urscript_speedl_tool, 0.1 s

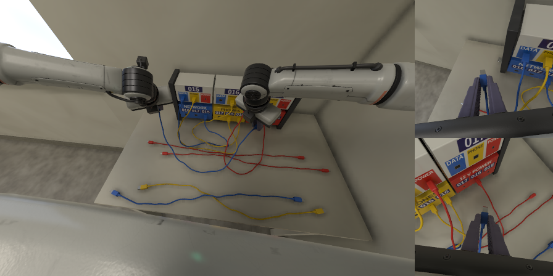R 196 411 358, 34 90 28, 65 0 -76, 15. L -203 386 435, -18 79 59, 96 0 29, 15. Base. Camera 576, 0 81 59, 100 0 0

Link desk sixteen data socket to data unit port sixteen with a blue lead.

speedl(in_tool([0.001, -0.177, -0.065, 0.32, -0.01, -0.58]), a=5) # right
rq_move(238) # right
speedl(in_tool([0.056, 0.148, -0.021, -0.46, -0.02, 0.54]), a=5) # left
rq_move(238) # left
set_base([0.000, 0.000, 0.00])
